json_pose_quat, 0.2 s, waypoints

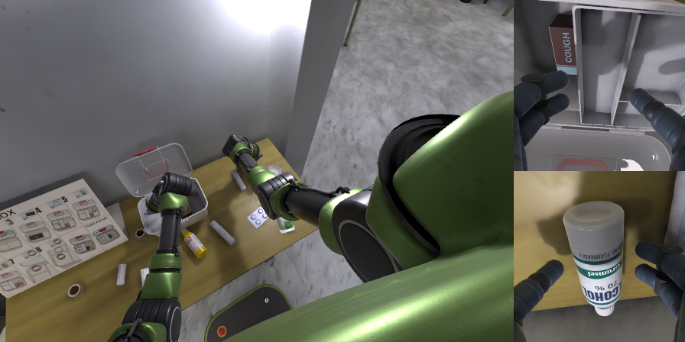R 666 -329 33, 25 -3 -97, 12 99 0, 65, tips 0 -42 145, 12 40 147, -12 40 147. L 583 60 130, 33 -3 -95, 5 100 -1, 55, tips 0 37 145, 12 -36 146, -12 -35 146. Base. Camera 95 -37 946, 47 -28 -84, -51 -86 0
{"right": {"position": [0.666, -0.329, 0.033], "rotation": [0.127, 0.060, 0.990, -0.008], "gripper": 0.065, "thumb": [0.000, -0.042, 0.145], "index": [0.012, 0.040, 0.147], "middle": [-0.012, 0.040, 0.147]}, "left": {"position": [0.583, 0.060, 0.130], "rotation": [0.165, 0.025, 0.986, -0.010], "gripper": 0.055, "thumb": [0.000, 0.037, 0.145], "index": [0.012, -0.036, 0.146], "middle": [-0.012, -0.035, 0.146]}, "base": [0.000, 0.000, 0.000]}

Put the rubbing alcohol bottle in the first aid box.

{"right": {"position": [0.665, -0.329, 0.029], "gripper": 0.066, "middle": [-0.012, 0.041, 0.147]}, "left": {"position": [0.580, 0.050, 0.171], "rotation": [0.101, 0.105, 0.983, -0.109], "gripper": 0.056}}
